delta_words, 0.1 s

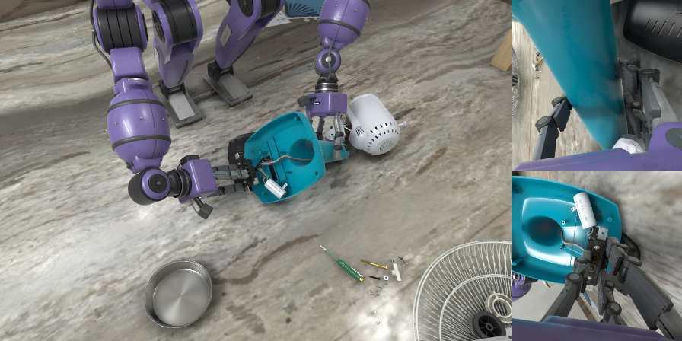R -56 683 533, 70 51 50, -65 74 15, 17. L 187 708 637, -1 71 -70, -65 53 55, 68. Camera 778, -1 78 63, 100 1 0

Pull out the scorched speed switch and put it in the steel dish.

R right 0 close 8 L right 1 away 1 tipright 1 close 19
